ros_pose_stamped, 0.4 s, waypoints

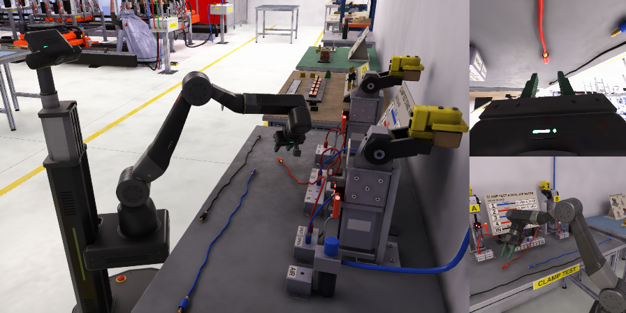R 642 97 921, -8 67 -74, -99 -11 1, 40. Base. Camera 249 -1301 1548, 13 90 -42, 99 -14 -1
pose: {position: {x: 0.6421, y: 0.0966, z: 0.9212}, orientation: {x: -0.694, y: 0.624, z: 0.270, w: 0.238}}
gripper: {position: 0.0400}
base: {forward: 0.0000, left: 0.0000, turn_left: 0.000}

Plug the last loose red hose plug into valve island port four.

pose: {position: {x: 0.6460, y: 0.1121, z: 0.9168}, orientation: {x: -0.678, y: 0.629, z: 0.279, w: 0.258}}
base: {forward: 0.0000, left: -0.0002, turn_left: 0.000}
